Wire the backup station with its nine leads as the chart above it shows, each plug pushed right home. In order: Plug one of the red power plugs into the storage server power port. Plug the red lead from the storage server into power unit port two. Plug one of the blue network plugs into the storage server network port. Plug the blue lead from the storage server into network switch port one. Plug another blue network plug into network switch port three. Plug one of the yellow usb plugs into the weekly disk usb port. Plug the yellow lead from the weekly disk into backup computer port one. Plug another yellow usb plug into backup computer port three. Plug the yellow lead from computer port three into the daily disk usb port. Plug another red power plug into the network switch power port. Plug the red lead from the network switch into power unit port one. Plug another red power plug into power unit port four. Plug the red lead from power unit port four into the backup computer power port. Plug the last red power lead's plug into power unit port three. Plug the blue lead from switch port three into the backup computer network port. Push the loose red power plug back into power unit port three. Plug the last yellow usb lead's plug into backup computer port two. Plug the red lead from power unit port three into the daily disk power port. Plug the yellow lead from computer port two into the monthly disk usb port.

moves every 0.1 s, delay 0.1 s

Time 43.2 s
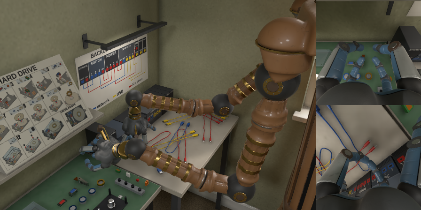C530 R471738568501600508424495565000t500491664i643500660m500507664r355500659e574683565 L420716517424545547511437577042t500531679i531500679m500469679r469500679e572710459

R528477499497511496500t500508494i499500500m500489491r503500502
R517488499498509498500t500505497i491500507m500493495r508500507
R509495500500507498500t500503499i493500506m500496498r510500508
R506497500500506498500t500501499i498500502r504500503
R506496500499505499500m500497497r501500500
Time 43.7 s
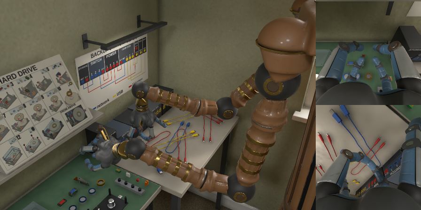C530 R479731567505600505436500577000t500492664i634500668m500507664r365500666e577686564 L420716517424545547511437577042t500531679i531500679m500469679r469500679e572710459

R507496501500505500500i504500497r501500500
R507497501500506500500r502500501
R506496500500506500500r504500503
R505496500500505500500
R504495500500505500500e499499505
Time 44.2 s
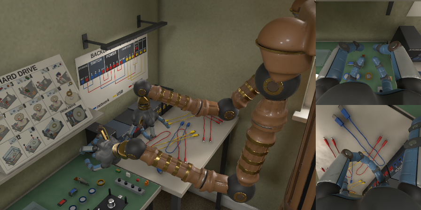C530 R482730567505600504444500583000t500492663i637500665m500507663r367500668e579687563 L420716517424545547511437577042t500531679i531500679m500469679r469500679e572710459

R502493500499505501500t500501498e498497520
R503493501499505501500e498495535
R509498502499508499500e501494541 L502499501501500500500
R516499503495519497500m500498498e504494541 L507499504503501498500
R518496504491530497500e509497536 L512500507505501496500
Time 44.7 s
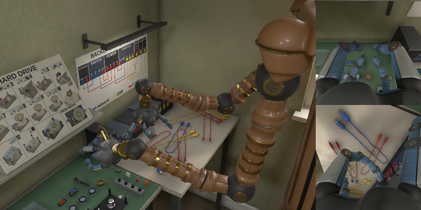C530 R485728567507600501461502592000t500491662i637500665m500507663r369500669e580686580 L421716518425545549510435575042t500531679i531500679m500469679r469500679e572711459

R517495507485535498500e515505523 L521501513510502492500
R515497509479537499500t500501499e522514508 L531502520515503487500
R513499510474537502500e531520499 L540504527520504483500
R512501511472535505500 L547506532524504480500
R510502513472534509500 L550506533526505479500
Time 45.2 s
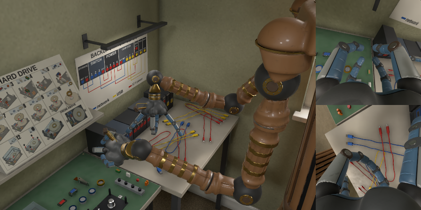C530 R492726571492591460526540588000t500491662i637500665m500507662r369500669e596695584 L440718531440545567493414551042t500531679i531500679m500469679r469500679e579711455

R508503513473534513500 L551506534526506479500
R506504514476533516500 L550507534526506479500
R504505514478532519500 L549507533526505479500
R501504516478528523500 L549507533526505479500
R498502519478522528500 L550508534526505479500
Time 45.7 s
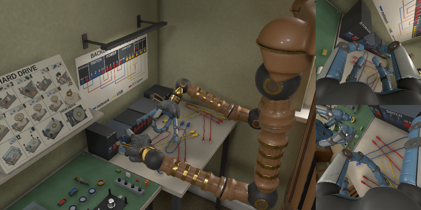C530 R492727578438556445544583534000t500491662i637500665m500507662r369500669e627709570 L468721550462525589458410508042t500531679i531500679m500469679r469500679e591711449

R496500521480515530500 L546508532524505480500
R496499521482509528500 L540507527521504483500
R495498519486505524500 L531506521517503487500
R496498513491502518500 L522504514512503491500
R498498508495501511500 L513502508507502495500
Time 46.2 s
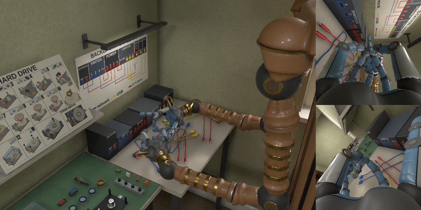C530 R489724588415505447505600502000t500491662i637500665m500507662r369500669e634710567 L488724564472502596433428482042t500531679i531500679m500469679r469500679e598710446

R499498502498501505500
hold
hold
L501499500
hold
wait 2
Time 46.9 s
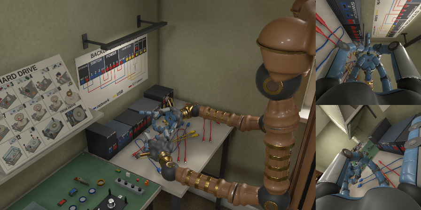C530 R488724588415500448500600500000t500491662i637500665m500507662r369500669e634710567 L489724565473500596432429481042t500531679i531500679m500469679r469500679e598710446

R501499499
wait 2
B500498500
B497491500
B492477500
B488464500
B485455500
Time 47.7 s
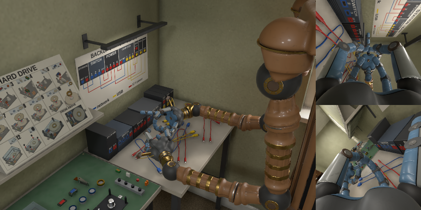C530 R493724592415501448501600500000t500491662i637500665m500507662r369500669e642710574 L493724569473500596432430480042t500531679i531500679m500469679r469500679e605710452

B484454500
B486460500
B490471500
B496487500
hold
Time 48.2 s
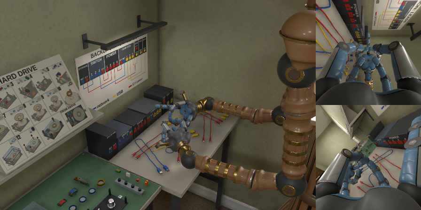C530 R512724608415500448500600500000t500491662i637500665m500507662r369500669e656710586 L512724585473500596432429481042t500531679i531500679m500469679r469500679e620710465

hold
hold
hold
hold
hold
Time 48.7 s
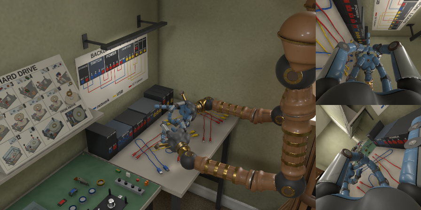C530 R510724606415500448500600500000t500491662i637500665m500507662r369500669e656710586 L511724583473500596432429481042t500531679i531500679m500469679r469500679e620710464

hold
hold
hold
hold
R501499500 L501499500
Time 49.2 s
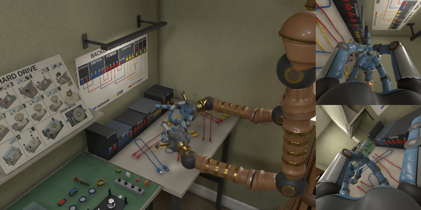C530 R510724607415500448500600500000t500491662i637500665m500507662r369500669e656710586 L511724584473500596432429481042t500531679i531500679m500469679r469500679e620710464

R500499501
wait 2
R501499500
L501499500
hold
L500499499
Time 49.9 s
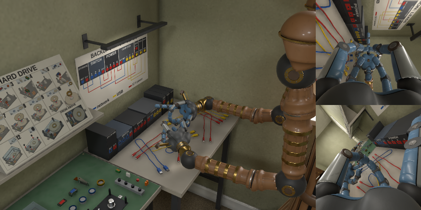C530 R510724607415500448500600500000t500491662i637500665m500507662r369500669e656710586 L511724584473500596432429481042t500531679i531500679m500469679r469500679e620710464

L495498495497499503500
R500499499501499500500 L488496490494497506500
R499499498505499500500t500498500i502500498m500502499r496500497 L477494483489496510500
R498499496511499500500t500491500i505500495m500510500r490500492 L467492476484494515500
R496498493520498499500t500487501m500514501r487500489 L459490471480493519500
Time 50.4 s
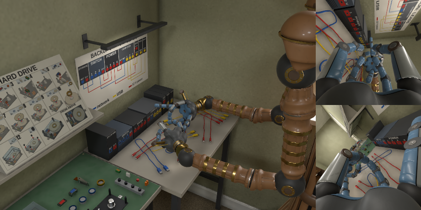C530 R509724606416505447500600509002t500488662i637500665m500510662r365500666e655710586 L501722577466511593445417490042t500531679i531500679m500469679r469500679e618710465

R493497491528496498500i505500496m500513501r489500491 L454489466477493521500
R490496489535493497500 L452489465475493521500
R489497487539491497500t500499500m500503500 L451489465474493521500
R488499487540488497500i505500496 L451490465473494521500
R489501487540485496500i505500496 L452490466473494521500
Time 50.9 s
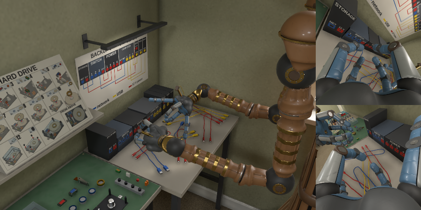C530 R504725600425543451497572569024t500478663i641500662m500522663r354500657e649709588 L473718557446534577483406529042t500531679i531500679m500469679r469500679e608711470

R488504487538482494500t500501500i505500496m500499500 L452491466473495520500
R488507487536479493500 L453493466472495519500
R488509487535476492500 L458496470475496517500
R488510486533474491500 L465497476479497514500
R488510486530472489500 L475498483484497510500
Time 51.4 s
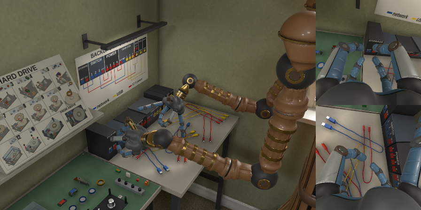C530 R497731594450581468464515592023t500479663i646500658m500521663r354500657e631702595 L447715539428544553508429570042t500531679i531500679m500469679r469500679e596711476

R488511486527471488500 L485499489489498506500
R489510488523473489500 L494499495495499503500
R492508489519477490500 L500499499499499501500
R495505493513484492500 L502499501
R497502495508490495500
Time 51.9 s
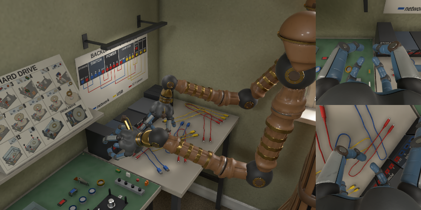C530 R493737588479597488426492567023t500479663i646500657m500521663r354500657e610691599 L442715535424545548511437577042t500531679i531500679m500469679r469500679e594710478

R499500498503495497500
hold
hold
hold
B502504500
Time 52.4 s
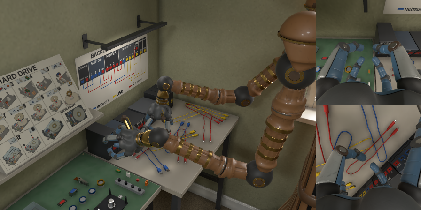C530 R492738588482598490423492563023t500479663i646500657m500521663r354500657e607689600 L442715536424544548511436576042t500531679i531500679m500469679r469500679e594710478

B506514500
L500500499 B511528499
R498501498501500500500 B516539499
B519545500
B518543500
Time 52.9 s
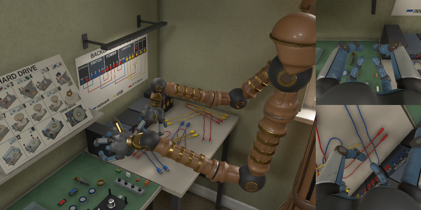C530 R478738578482598490423492563023t500479663i646500657m500521663r354500657e593689589 L428715526424544547511437577042t500531679i531500679m500469679r469500679e579710468

B514535500
B509521500
hold
hold
hold
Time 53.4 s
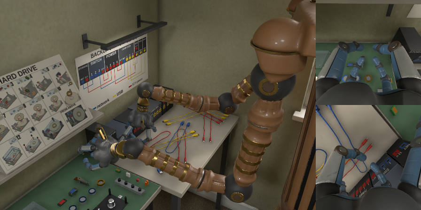C530 R469737572482598491423492563023t500479663i646500657m500521663r354500657e585690583 L420715519424544548511437576042t500531679i531500679m500469679r469500679e571711461

hold
hold
hold
hold
hold
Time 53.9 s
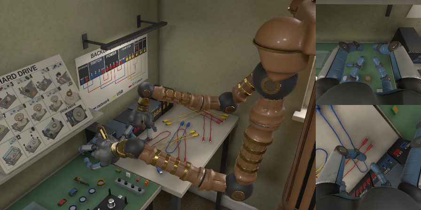C530 R469738571482598491423492563023t500479663i646500657m500521663r354500657e584689583 L419715519424544548511436576042t500531679i531500679m500469679r469500679e571710461

hold
hold
R500503499501500499500
R498507497502500497500
R495512494503500495500
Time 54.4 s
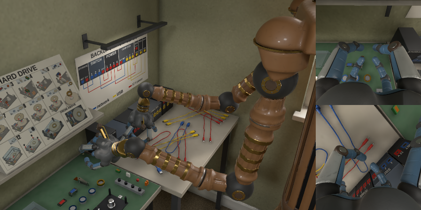C530 R468739571484598492423493563023t500479663i646500657m500521663r354500657e582688583 L419715519424544548511436576042t500531679i531500679m500469679r469500679e571710461

R493517493504500493500
R492522492505500492500
R492524492506500491500
R494522493505500493500
R496519495503500496500
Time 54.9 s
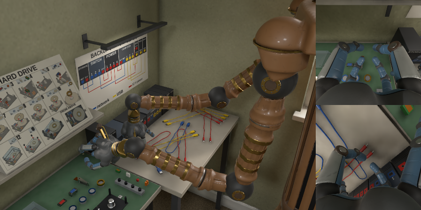C530 R464752567500600501422499563021t500479663i646500657m499519662r354500657e569678577 L419715519424544548511436576042t500531679i531500679m500469679r469500679e571710461

R498517498501500498500
R499513500500500499500m501503502
R500510501
R501510501t500498504m501500502
R501510501t500499505m501496501
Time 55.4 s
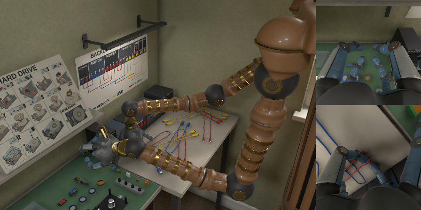C530 R464756566502600503422500563014t500484658i646500657m499518662r354500657e565675575 L420715519424544548511436576042t500531679i531500679m500469679r469500679e571710461

Rt500499505
Rt500498506m500496500
Rt500493506m500499499
Rt500495504i497500502m500495496r502500502
Ri495500504r505500504
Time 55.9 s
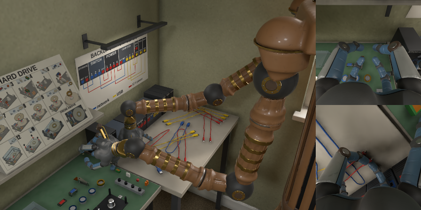C530 R463757566503600502422501563005t500489656i645500658m500513662r354500658e564674575 L419715519424544548511436576042t500531679i531500679m500469679r469500679e571710461

Rt500497505i494500505m500495497r506500505
Rr506500505
Ri494500505
Rt500496505i494500505r503500502
hold
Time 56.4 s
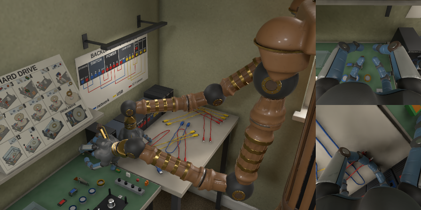C530 R463757566502600501422501563003t500489656i643500660m500512661r362500664e565674575 L419715519424544548511436576042t500531679i531500679m500469679r469500679e571710461

Ri494500505r501500501
hold
R504507500
R504504500
R504499500
R505492501r501500501
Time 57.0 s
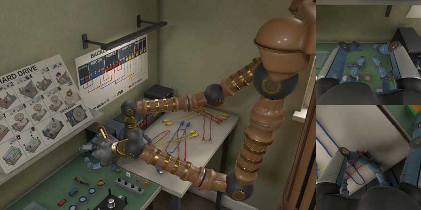C530 R463756566502600501422501563005t500487659i641500662m500511661r362500664e565675575 L419715519424544548511436576042t500531679i531500679m500469679r469500679e571710461

R505483502t500499502m500497498r502500501
R505475503t500501500i496500502m500497499r503500502
R507470503t500502499i496500503m500497498r503500502
R513470501t500502502i509500492m500500503r489500492
R521470500500502499500t500502503m500500504
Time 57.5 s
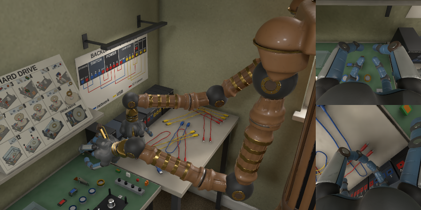C530 R467743567502600502422500563000t500487660i636500665m500507659r363500665e569678578 L419715519424544548511436576042t500531679i531500679m500469679r469500679e571710461

R529470500500507499500t500502503m500500504
R534472499500513499500t500504501m500498502
R534476500500523499500t500505500e518515501
R531480501499531498500m500499499 L502499501
R526487504495534497500t500503498i498500502m500495497r502500501e511507504 L506500504503500498500
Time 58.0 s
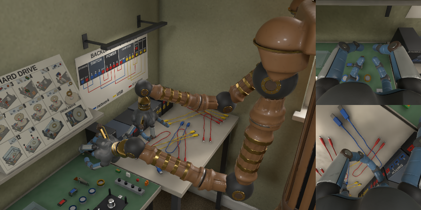C530 R483729567502600501448500585000t500491664i646500657m500507664r355500659e581688579 L419715519424544548511436576042t500531679i531500679m500469679r469500679e571711461

R520492505492536497500i496500503r504500503e510502518 L512501507505501495500
R517495508486537497500i495500504r504500504e513504518 L521501513510502492500
R515497510479536498500i495500504r501500501e519511507 L531502520515503488500
R514500511475536501500i496500503r499500499e528518499 L541505526520504483500
R512501511473535504500i497500503r501500500 L548506531524505480500
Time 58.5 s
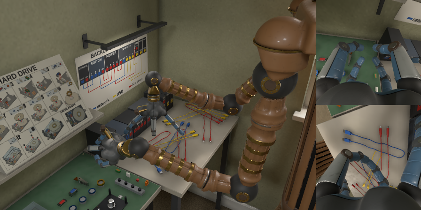C530 R491726570495595470515531594000t500491664i640500662m500506664r361500664e593695583 L433717529435546561499419559042t500531679i531500679m500469679r468500679e576711458

R510502512472534509500t500502498i497500503m500497497 L552506533526505479500
R508503514473534513500i497500503r503500502 L552507534526505478500
R506504515476533516500i494500504r506500504 L551507533526506479500
R503504515478532519500i494500504 L550507532526506479500
R501504516478528523500 L550508532526505479500
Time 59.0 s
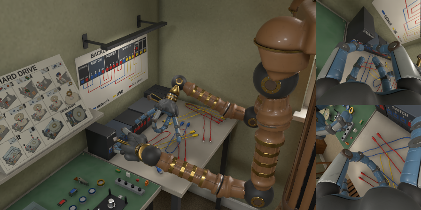C530 R493727576446566447547576545000t500491663i634500667m500507663r367500668e623708572 L462720548458531586465408516042t500531679i531500679m500469679r469500679e589711452

R499502519478522528500t500501498 L551508533526505479500
R497500522480515529500 L547508530524505481500
R495499522483508528500 L540507526520504484500
R494498518486504524500m500498498 L531506521516503487500
R496497514490503518500 L522504515512503491500
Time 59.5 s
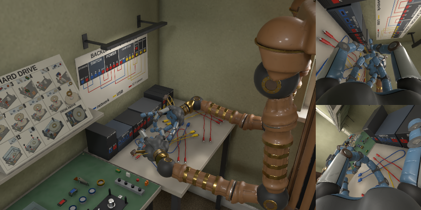C530 R490725587415512449510599505000t500490662i632500668m500506663r368500668e637711566 L486723564471505595436425484042t500531679i531500679m500469679r468500679e598710447

R498497508494502512500 L514503508507502495500
R499498503 L507501502503501498500
hold
hold
hold
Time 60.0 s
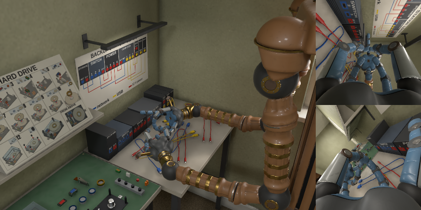C530 R489724590413500450500600500000t500490662i632501668m500507662r368500668e636710567 L489724566473500596432429481042t500531679i531500679m500469679r469500679e599710447

hold
Rt500501499
R500500498 L500499499
hold
R501499499
L501500499
hold
L501499499
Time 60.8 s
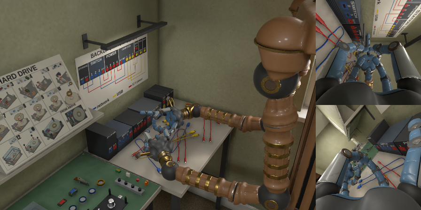C530 R488724589413500450500600500000t500490662i632501668m500506662r368500668e636710567 L489724566473500596432429481042t500531679i531500679m500469679r469500679e599710447

L500493498
L499485496
L497472494
L495461492
R500499499505499500500t500499500i503499498m500501499r497500498 L494451490
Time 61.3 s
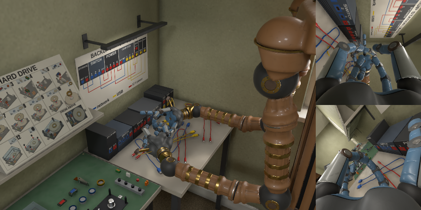C530 R488724589413500450500600500000t500490662i632501668m500506662r368500668e636710567 L487712563473501596432429481042t500531679i531500679m500469679r469500679e599710447

R499498499510499499500t500495500i509499494m500507500r491500493 L493445488
R497497498517498497500t500492500i512500491m500512500r487500491 L492449486501500500500
R496498497526497496500i511500491m500511501r489500492 L493458487
R495497496533494495500r493500494 L494471489
R494497496537491494500m500502501 L496483492
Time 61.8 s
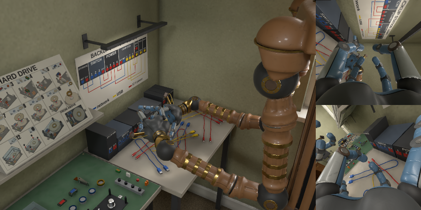C530 R486724588417525450504592540016t500482662i645500658m500518663r354500658e634710568 L483688556473501596432429481042t500531679i531500679m500469679r469500679e596710448

R493499497538489494500 L498492495
R493502496537486493500r495500496
R492506495535483492500r495500496 L501499500
R492510495534481490500t500501501 L501499500
R492513496533479489500
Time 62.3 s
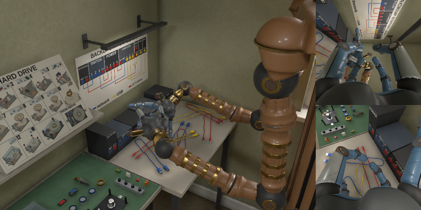C530 R483729586437567461492544589016t500482663i646500657m500518663r355500658e620707574 L482686555473500596432429481042t500531679i531500679m500469679r469500679e595710448

R492514495531477489500t500501500
R492514495529475488500
R493514495526473486500
R493513495522475487500
R494511496518478488500e467481513
